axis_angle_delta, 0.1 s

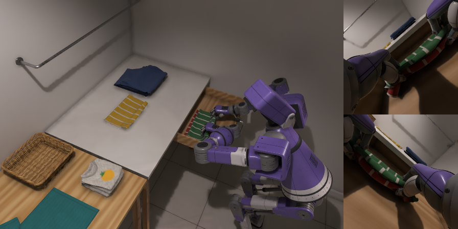R 502 -214 744, 40 4 -91, 89 22 40, 1, tips 16 38 126, 22 55 127, 3 53 126, -12 48 122. L 486 -49 743, 41 4 -91, -91 5 -40, 1, tips 16 -37 125, 22 -54 127, 4 -52 126, -13 -47 122. Base. Camera 125 1119 2032, 34 -64 -69, -86 -51 5

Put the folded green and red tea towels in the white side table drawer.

right position: -0.4 0.0 -0.4; rotation: 0.22 0.97 0.06 0.9; gripper: 0.0; thumb: 0.4 4.0 -2.1; index: -0.3 -2.7 -1.3; middle: 0.2 -1.1 -0.6; ring: 0.1 -0.6 -0.3
left position: -0.4 0.0 -0.4; rotation: -0.23 0.97 0.00 1.1; gripper: 0.0; thumb: 0.4 -4.0 -2.1; index: -0.4 2.6 -1.3; middle: 0.1 1.2 -0.6; ring: 0.1 0.4 -0.2
base: 0.0 0.0 0.0
